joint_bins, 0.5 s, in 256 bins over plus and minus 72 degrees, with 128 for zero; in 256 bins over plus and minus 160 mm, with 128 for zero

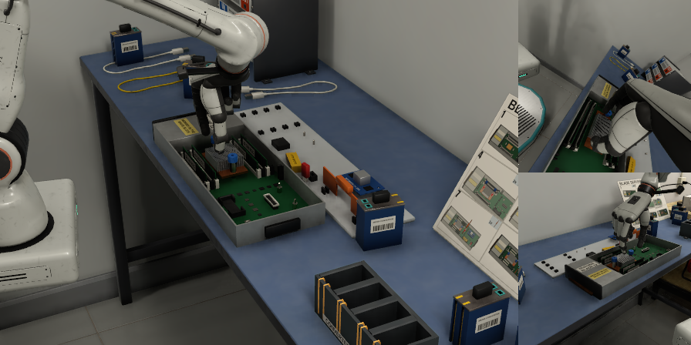R joints 2 9 110 11 89 -143, 483 112 980, -1 0 -100, -19 98 0, 41, tips 21 22 177, 22 106 178, 9 62 105, -14 57 94, -30 55 85. Torso joints 472. Base. Camera 286 -1494 1805, 16 86 -49, 98 -19 -2

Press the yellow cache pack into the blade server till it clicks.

131 153 95 130 128 141 48 128 134 128 128 127 128 127 128 128 128 128 129 129 128 128 128 128 128 128
